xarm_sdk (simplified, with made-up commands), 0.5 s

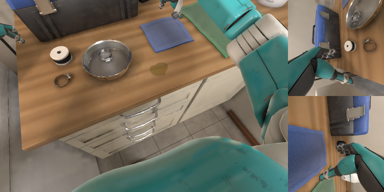R 487 -304 89, 19 -34 -92, 92 40 4, 63, tips 10 -8 81, 14 69 82, 3 70 83, -8 70 80, -19 69 68. L 429 138 144, 25 21 -94, -71 70 -4, 63, tips 10 8 81, 14 -69 82, 3 -70 83, -8 -70 80, -19 -69 68. Camera 95 -28 374, 44 -20 -88, -42 -91 0
right.set_servo_cartesian([487.2, -304.4, 88.6, 177.2, 22.9, 112.5])
right.set_gripper_position(850)
right.move_thumb(9.8, -7.6, 81.3)
right.move_index(13.9, 69.4, 82.1)
right.move_middle(2.6, 69.9, 82.7)
right.move_ring(-8.3, 70.1, 80.3)
right.move_little(-18.6, 68.7, 67.6)
left.set_servo_cartesian([428.7, 137.7, 144.1, -177.9, 19.0, -133.7])
left.set_gripper_position(850)
left.move_thumb(9.9, 7.6, 81.3)
left.move_index(13.9, -69.4, 82.1)
left.move_middle(2.6, -69.7, 82.7)
left.move_ring(-8.3, -70.2, 80.2)
left.move_little(-18.6, -68.7, 67.6)

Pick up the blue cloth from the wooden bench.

right.set_servo_cartesian([487.0, -303.9, 72.1, 177.2, 22.9, 112.5])
left.set_servo_cartesian([428.8, 138.2, 126.4, -177.9, 19.0, -133.7])
